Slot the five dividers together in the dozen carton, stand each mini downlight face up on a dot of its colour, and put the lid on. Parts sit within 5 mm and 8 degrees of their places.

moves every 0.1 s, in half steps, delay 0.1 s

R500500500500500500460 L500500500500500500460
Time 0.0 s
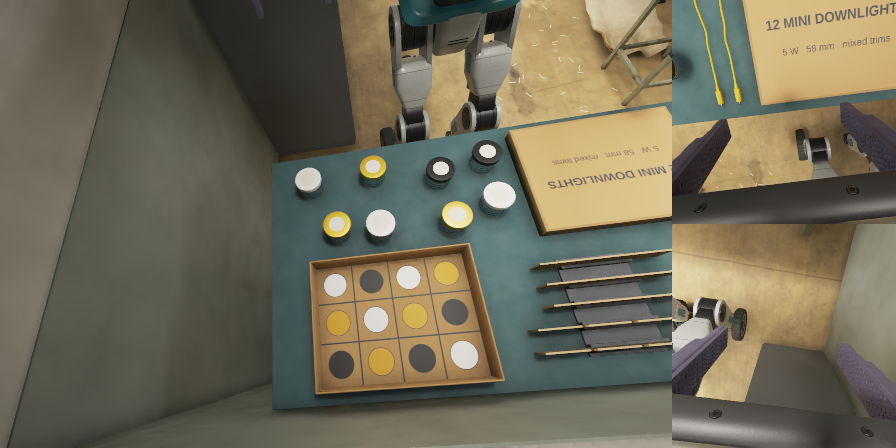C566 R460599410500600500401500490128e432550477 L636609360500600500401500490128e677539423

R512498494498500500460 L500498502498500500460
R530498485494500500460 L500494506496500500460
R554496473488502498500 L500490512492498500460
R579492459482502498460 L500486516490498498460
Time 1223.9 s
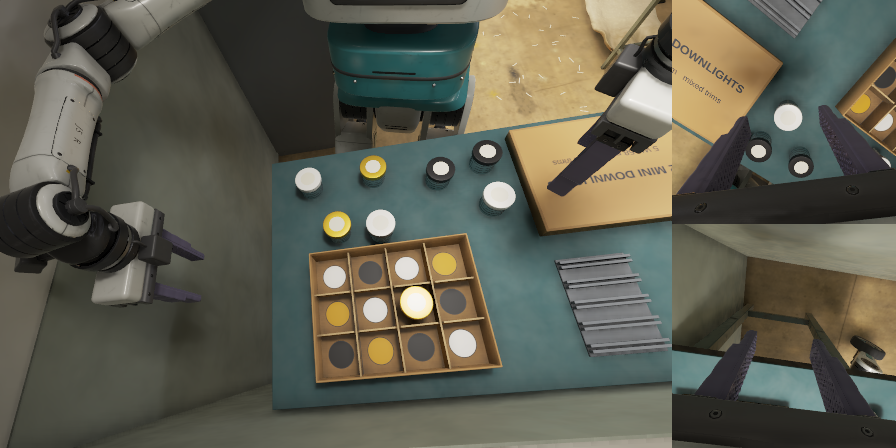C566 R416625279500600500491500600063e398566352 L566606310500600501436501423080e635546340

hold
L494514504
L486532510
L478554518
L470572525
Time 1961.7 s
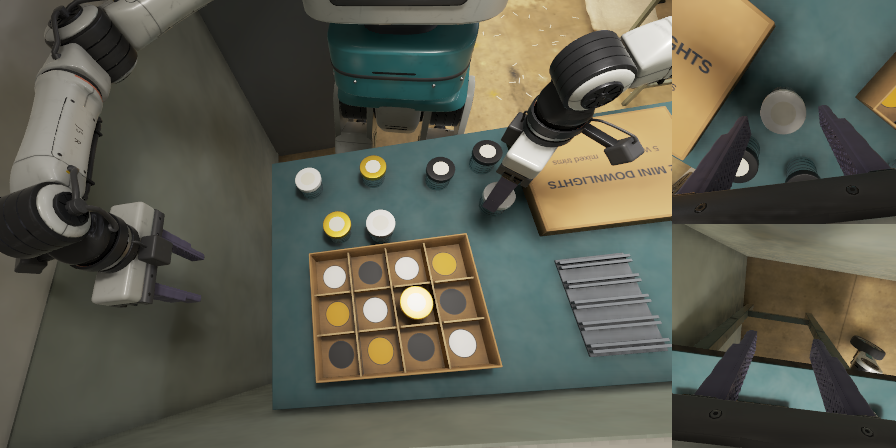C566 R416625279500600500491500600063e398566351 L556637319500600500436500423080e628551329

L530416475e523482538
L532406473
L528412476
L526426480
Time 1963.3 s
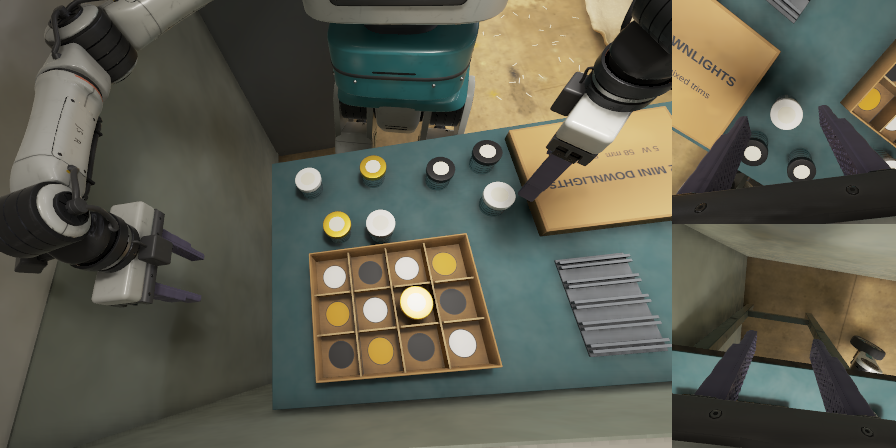C566 R416625279500600500491500600063e398566351 L561619315501600500436501423080e633546337

L470586525
L480574518e477510470
L488556510
L494538504
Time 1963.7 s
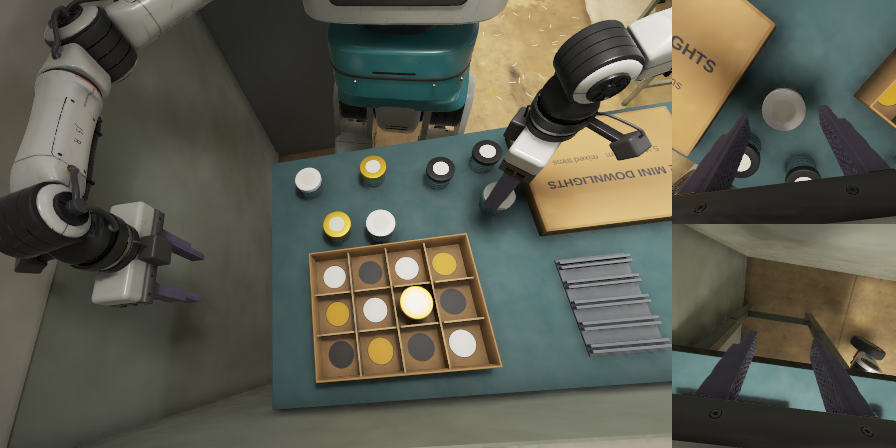C566 R416625279500600500491500600063e398566351 L555637319501600500436501423080e627549329

L498520502
hold
hold
hold
L506484494
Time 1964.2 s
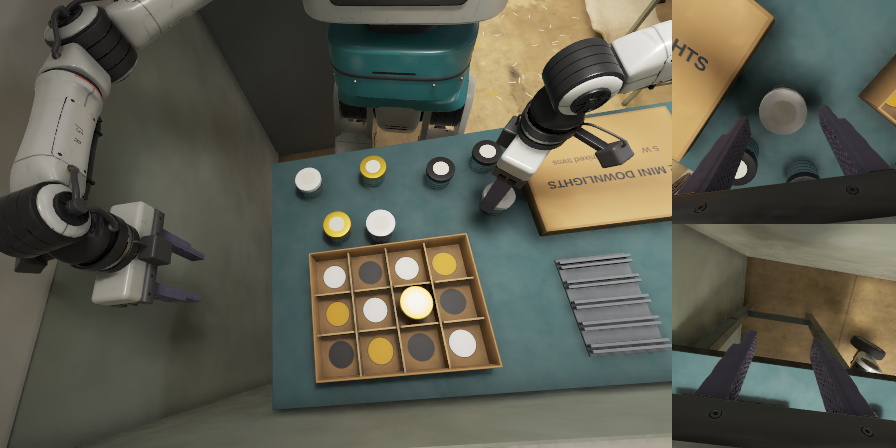C566 R416625279500600500491500600063e398566351 L555641320500600500436500423080e626550327

L512466490
L518446486
L524430482
L528414476
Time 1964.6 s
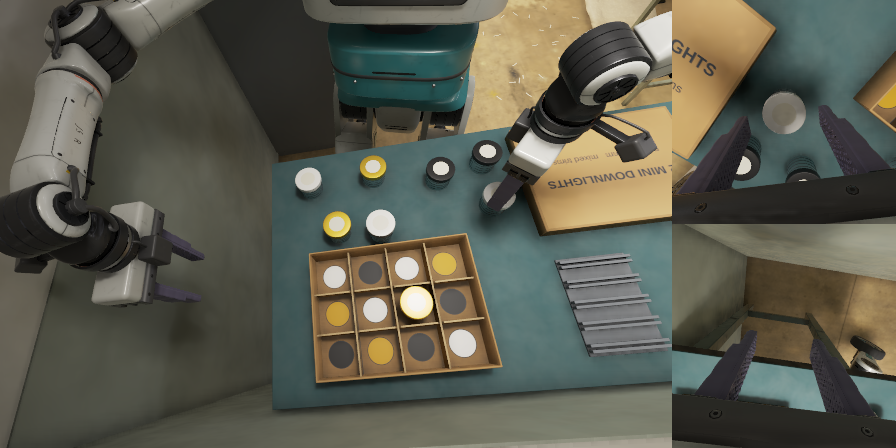C566 R416625279500600500491500600063e398566352 L557634318500600500436500423080e629550331

L532406473e521484536
L530412475e512482528
L524426480
L518446484
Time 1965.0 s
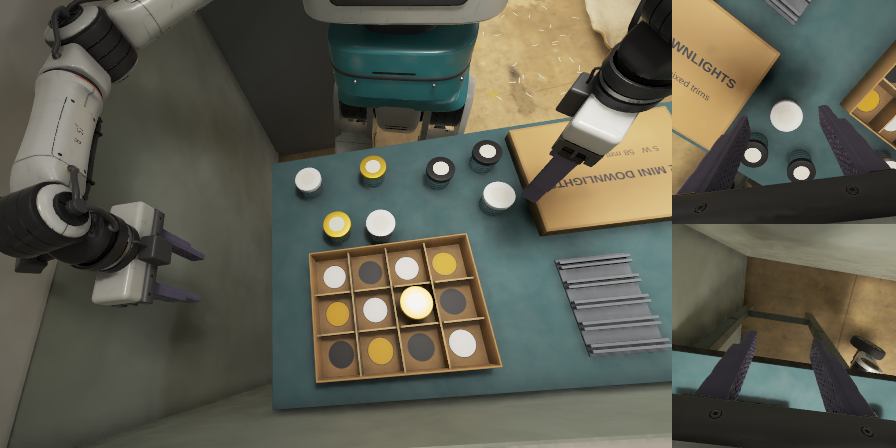C566 R416625279500600500491500600063e398566352 L563615313500600500436500423080e634547339

L514464488
L506482494
L502494498
L500500500
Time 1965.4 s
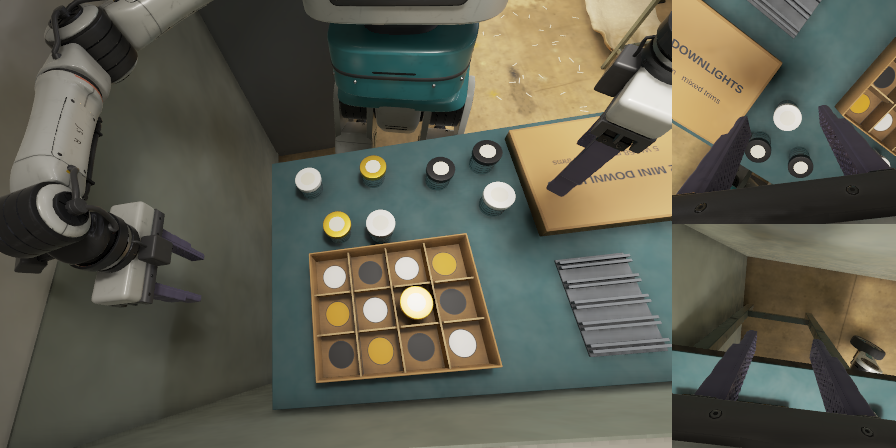C566 R416625279500600500491500600063e398566352 L566606310500600500436500423080e635546340

hold
L498504502
L494516506
L488532510
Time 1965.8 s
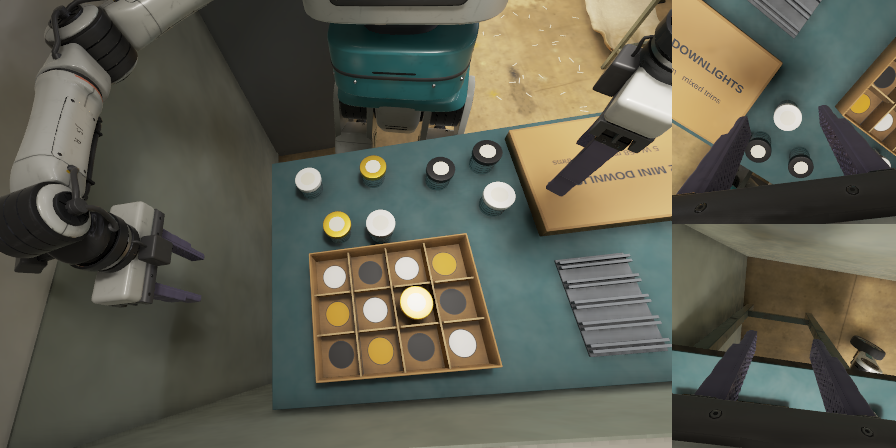C566 R416625279500600500491500600063e398566351 L566606310500600500436500423080e635546340

L478552516
L470570525e488502480
L466584529e482502472
L464592529e475508462
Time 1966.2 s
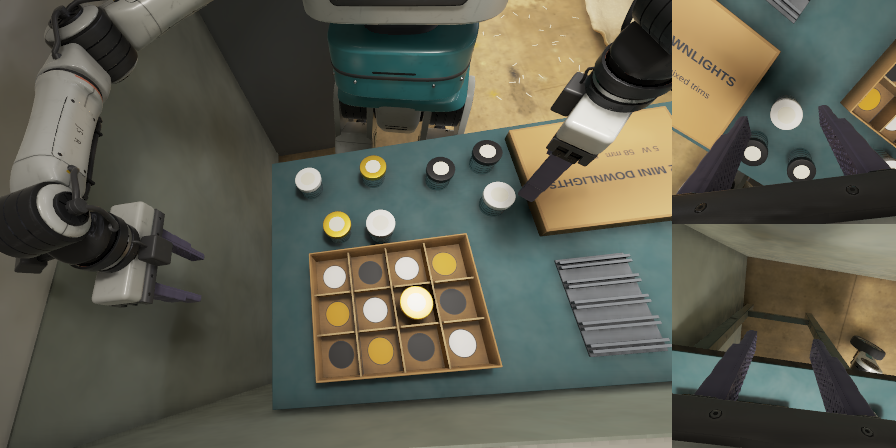C566 R416625279500600500491500600063e398566351 L561619315501600500436500423080e633547337

L470586525e475514462
L480574518e479514470
L488556510
L494538506
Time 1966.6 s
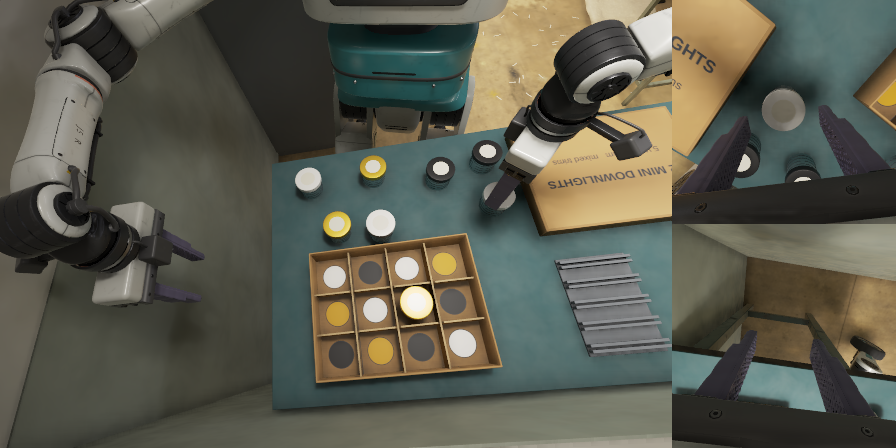C566 R416625279500600500491500600063e398566351 L555637319501600500436501423080e627549329

L498520502
hold
hold
hold
L506484496
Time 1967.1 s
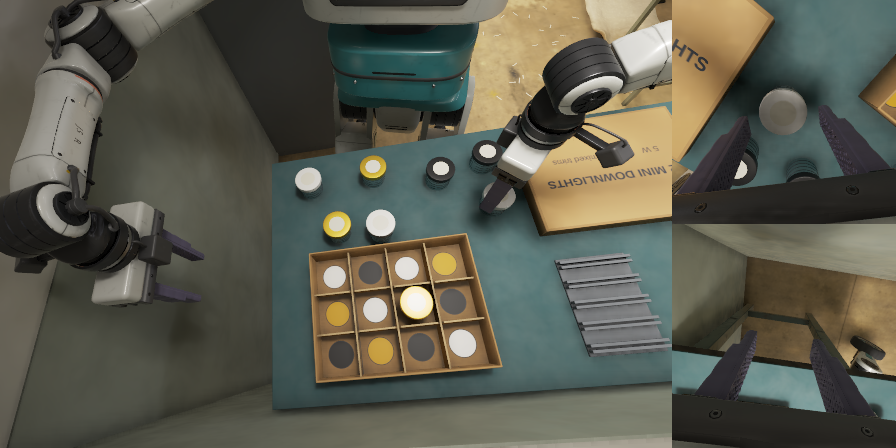C566 R416625279500600500491500600063e398566351 L555641320500600500436500423080e626550327

L512466490
L518446484
L524430480
L528414476e529484540
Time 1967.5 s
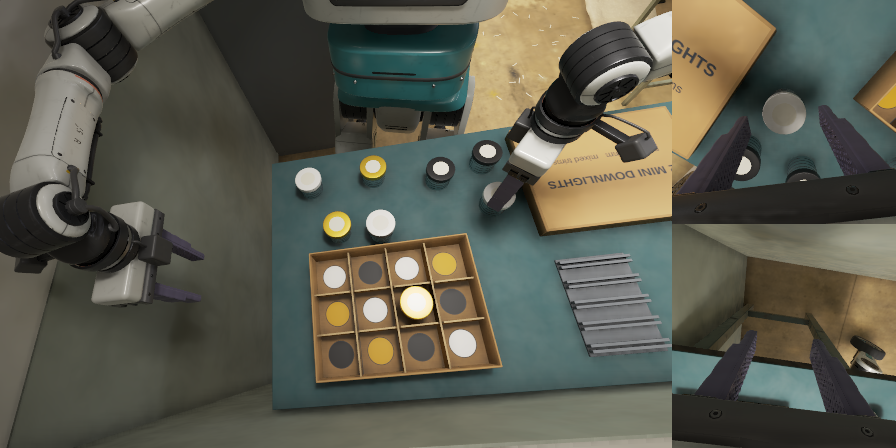C566 R416625279500600500491500600063e398566351 L557634318500600500436500423080e629550331

L530406473e521484534
L528412476e514486526
L526426480e510488520
L520444486
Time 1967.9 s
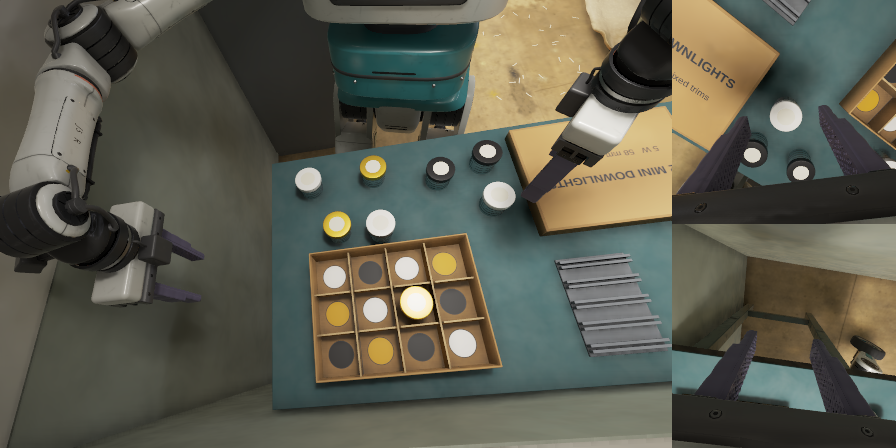C566 R416625279500600500491500600063e398566352 L563615313500600500436500423080e634547339

L514464490
L506482494
hold
hold
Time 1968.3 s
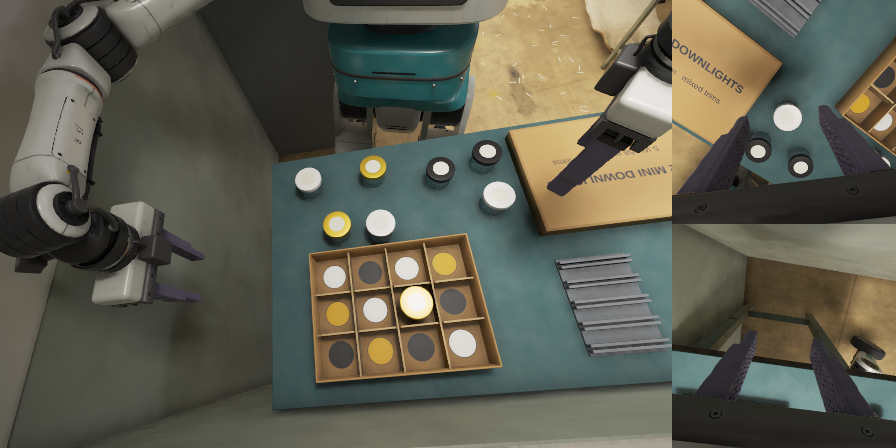C566 R416625279500600500491500600063e398566352 L566606310500600500436500423080e635546341

hold
L494516506
L486534512
L478554518
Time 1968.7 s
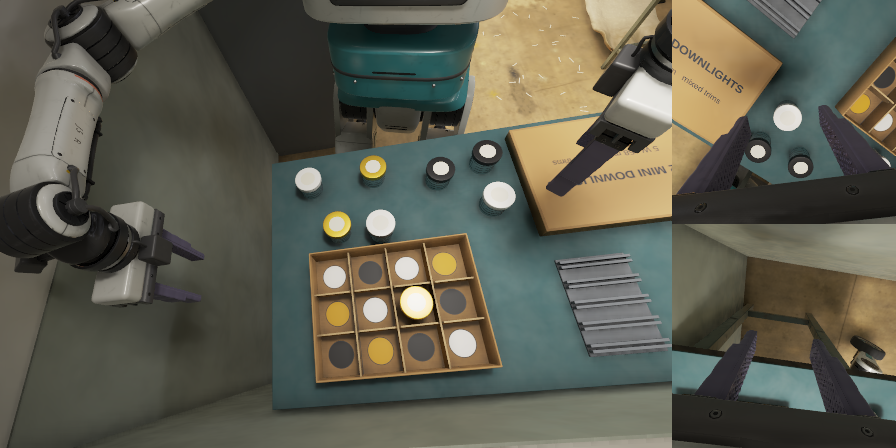C566 R416625279500600500491500600063e398566352 L566607311500600500436500423080e635546340

L470570525
L466584529e482502472
L464592529
L470586525
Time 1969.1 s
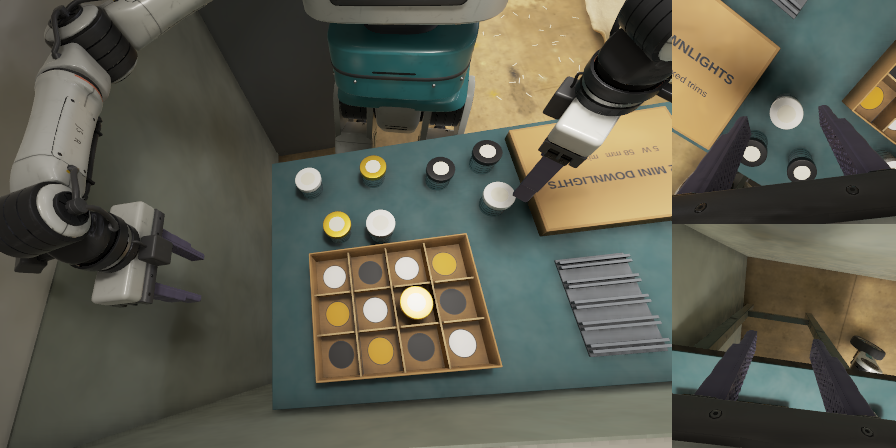C566 R416625279500600500491500600063e398566352 L560622316501600500436501423080e632547335

L480574518
L488556510
L494538504
L498520500
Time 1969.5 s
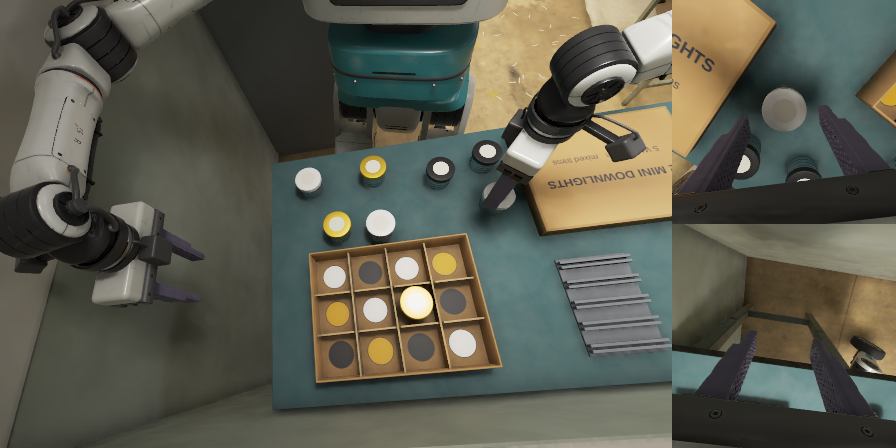C566 R416625279500600500491500600063e398566351 L555638320501600500436501423080e626550328

L500506500
hold
hold
L504484496
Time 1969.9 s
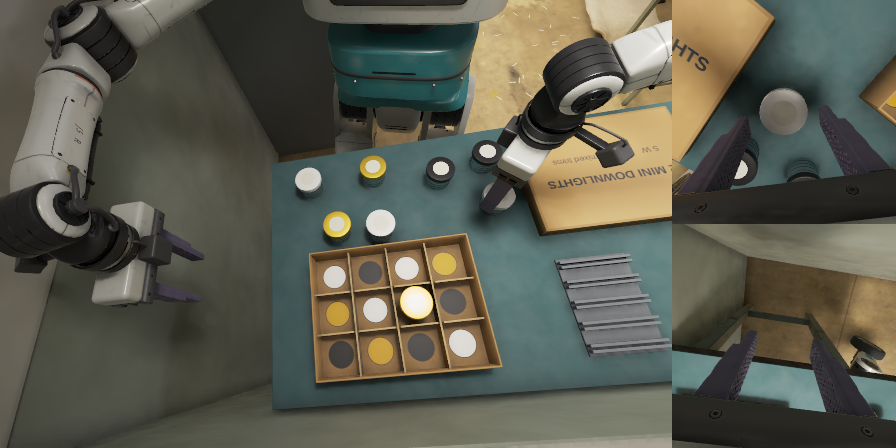C566 R416625279500600500491500600063e398566352 L555641320500600500436500423080e626551327

L510466490
L518446484
L524430480
L530414475500498500500
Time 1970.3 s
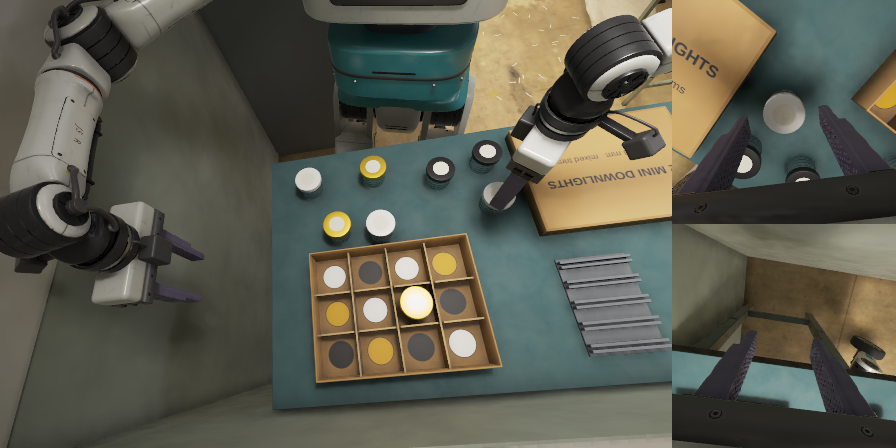C566 R416625279500600500491500600063e398566352 L558632317500600500436500423080e629550331

L532406473
L530412477500500500500
L526426480
L520446484e502484512
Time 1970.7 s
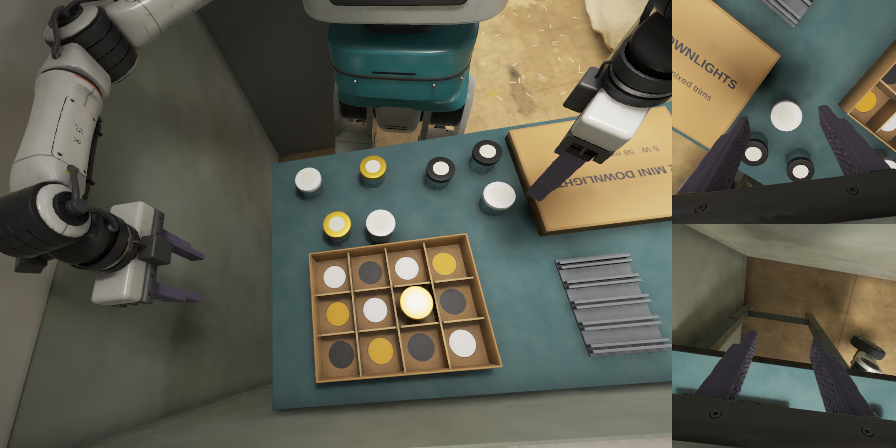C566 R416625279500600500491500600063e398566352 L564613312499600500436499423080e635548339

L512464490
L506482496
L502494498
hold
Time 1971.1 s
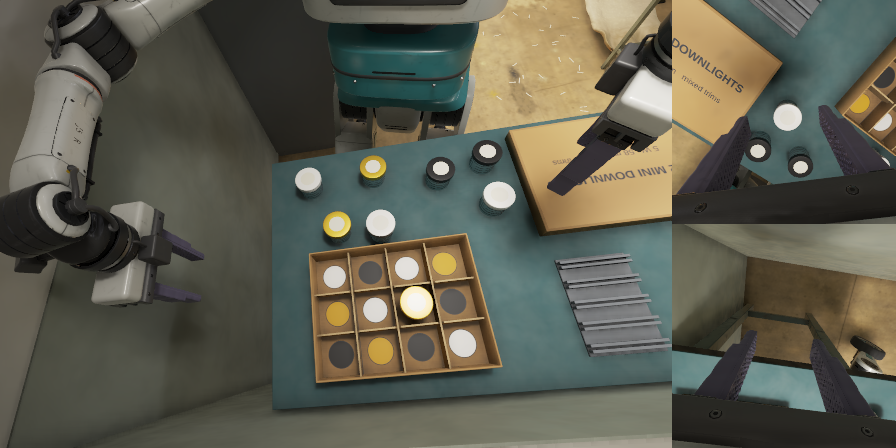C566 R416625279500600500491500600063e398566352 L566606310500600500436500423080e635546341

hold
L494516504
L486534510
L478554518
L470570525
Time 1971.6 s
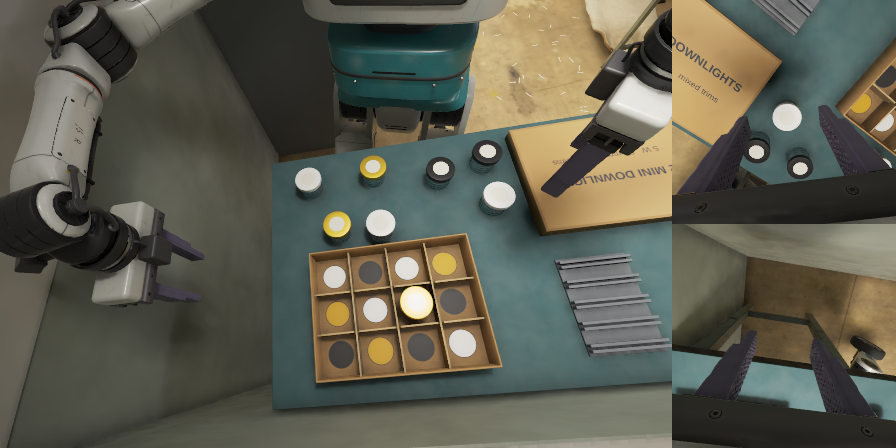C566 R416625279500600500491500600063e398566352 L565609311500600500437500423080e635547340

L466584529
L464592529e475506464
L470586525e473506464
L480574518e477512470
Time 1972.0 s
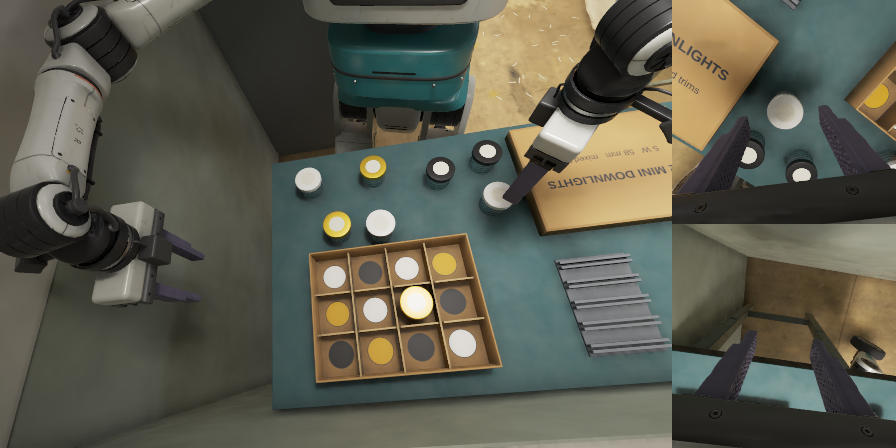C566 R416625279500600500491500600063e398566352 L558627317500600500437500423080e630548333

L488556510
L494538506
L498518502
L500506500
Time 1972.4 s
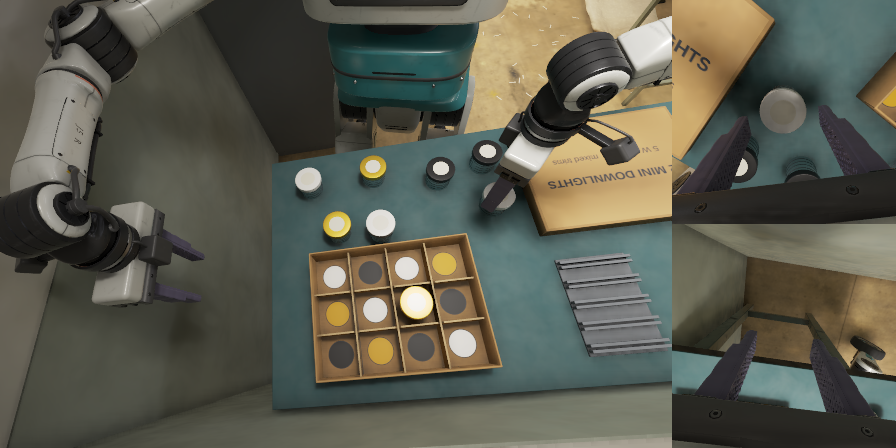C566 R416625279500600500491500600063e398566351 L555640320500600500436500423080e626551327

hold
hold
L504484496
L510466490
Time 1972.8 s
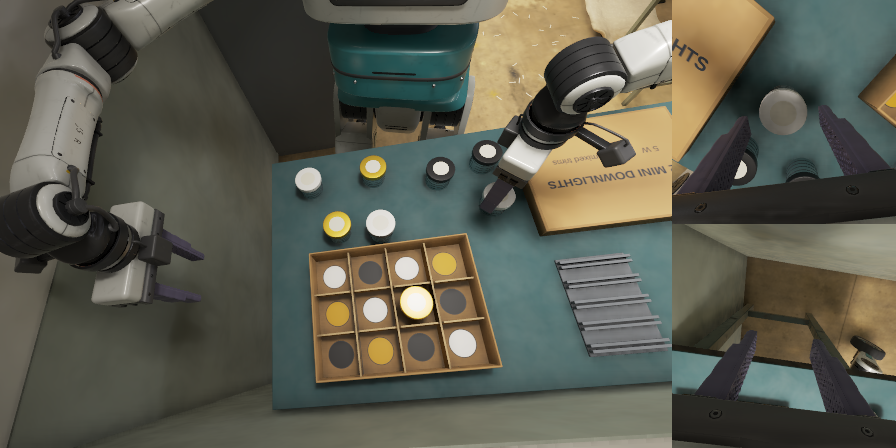C566 R416625279500600500491500600063e398566351 L555641320500600500436500423080e626551327

L518446486
L524430482
L530414475
L532406473e521482536
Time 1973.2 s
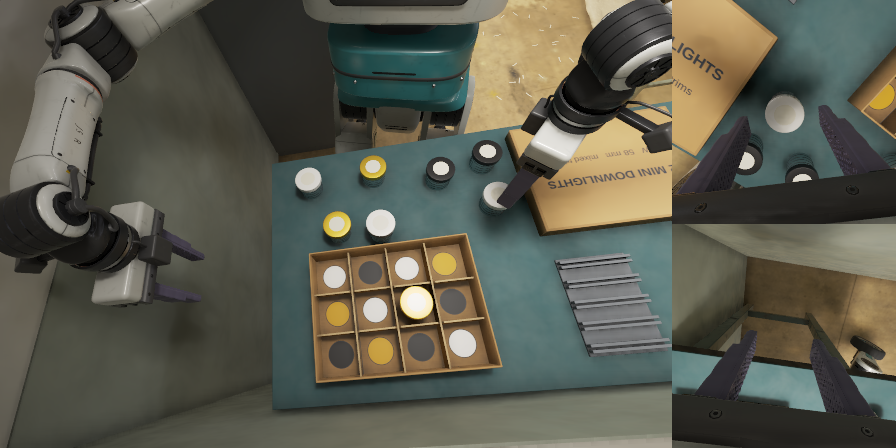C566 R416625279500600500491500600063e398566351 L559627316499600500436499423080e631550333

L530412475
L526426480
L520446486
L512464490
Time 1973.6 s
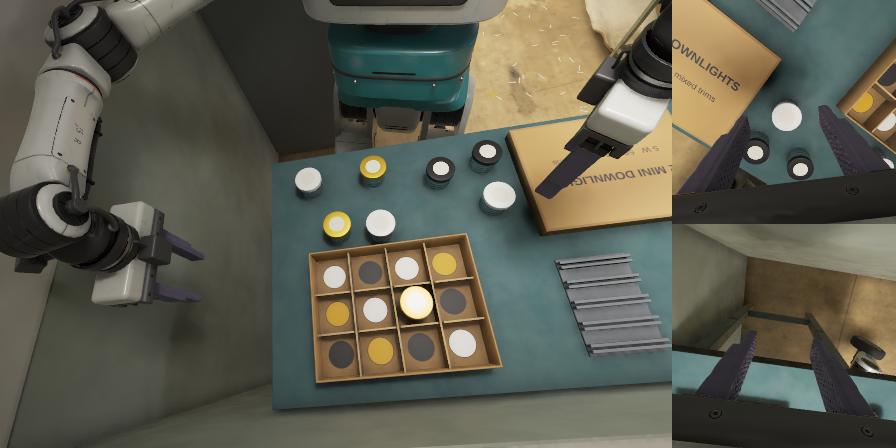C566 R416625279500600500491500600063e398566352 L565609311499600500436499423080e635547340

L506482494
hold
hold
hold
L494516506
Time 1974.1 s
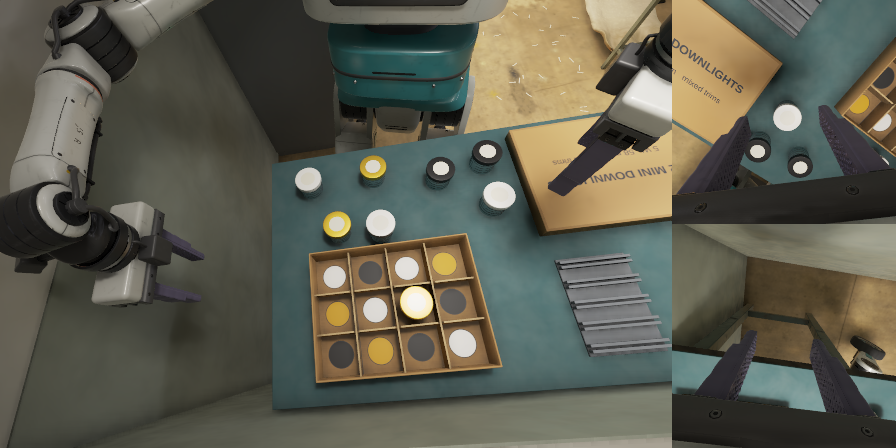C566 R416625279500600500491500600063e398566351 L566606310500600500436500423080e635547340

L486532512
L476554518
L470570525e486500480
L466584529
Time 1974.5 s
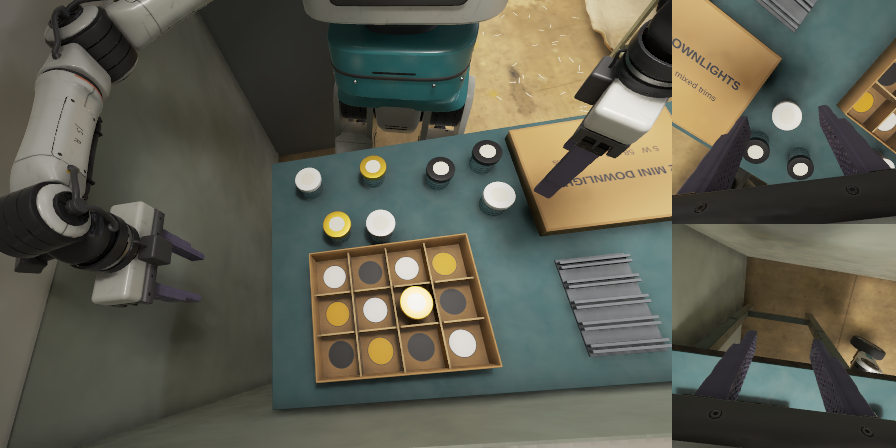C566 R416625279500600500491500600063e398566351 L564613313500600500436500423080e634547338

L464592529
L470586525
L478574518
L488556510e484512478
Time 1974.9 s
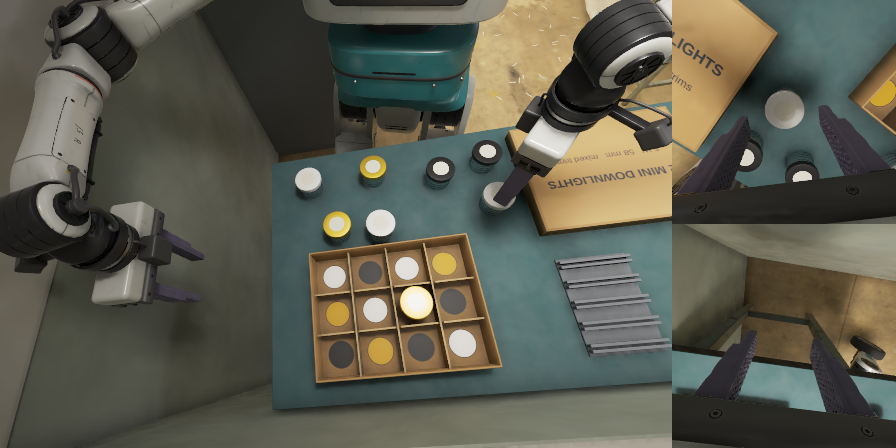C566 R416625279500600500491500600063e398566351 L557632318500600500436500423080e629549331

L494538504e488508486
L498520500e494506494
Le500502500
hold
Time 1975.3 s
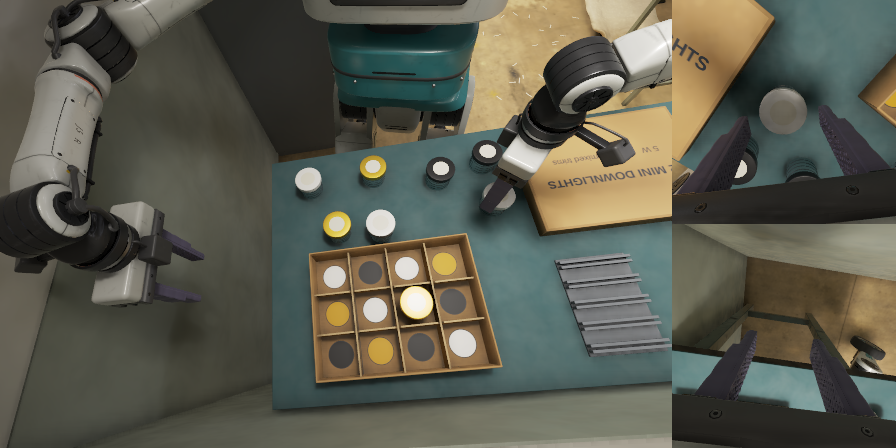C566 R416625279500600500491500600063e398566351 L555641320500600500436500423080e626551327

L500498500
L500496500
L506484496
L512468492
